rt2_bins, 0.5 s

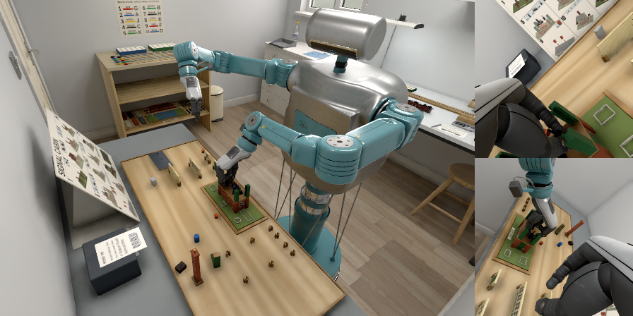R 485 -255 233, 0 0 -100, 34 94 0, 7, tips 16 31 125, 16 63 125, 6 44 74. L 491 -23 93, 1 1 -100, -100 0 -1, 1, tips 15 -35 124, 16 -58 125, 6 -45 62. Base. Camera 844 542 680, -46 -66 -59, -84 54 4

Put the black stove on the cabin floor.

0 128 128 128 128 128 128 237 128 128 128 128 128 128 128 128 128 128 128 128 128 128 128 228 127 141 131 126 115 131 128 128 129 128 128 128
